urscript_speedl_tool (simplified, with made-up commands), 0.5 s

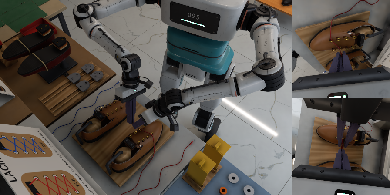R -109 968 558, -7 90 -42, -66 -36 -66, 2. L -79 960 532, -55 83 10, -66 -36 -67, 12. Base. Camera 1071, -4 82 57, 100 4 0

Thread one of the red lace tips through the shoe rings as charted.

right: speedl(in_tool([-0.003, 0.001, -0.011, 0.00, -0.14, 0.00]), a=5)
right: rq_move(255)
left: speedl(in_tool([0.005, 0.001, 0.019, 0.00, -0.11, 0.01]), a=5)
left: rq_move(230)
set_base([0.000, 0.000, 0.000])
